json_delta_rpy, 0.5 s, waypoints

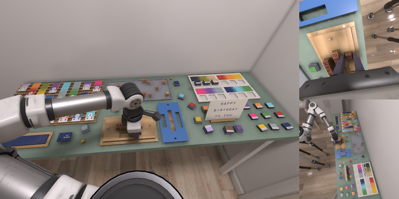R 547 -27 39, 1 0 -100, -99 14 -1, 25. Base. Head -13 48. Camera 247 -17 571, 65 -15 -74, -22 -98 0

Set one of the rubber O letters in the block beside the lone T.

{"arm": {"position": {"x": 11.3, "y": 1.1, "z": 24.5}, "rotation": {"roll": 0.1, "pitch": 0.4, "yaw": -2.0}}, "base": {"forward": -0.2, "left": -0.1, "turn_left": 0.0}}
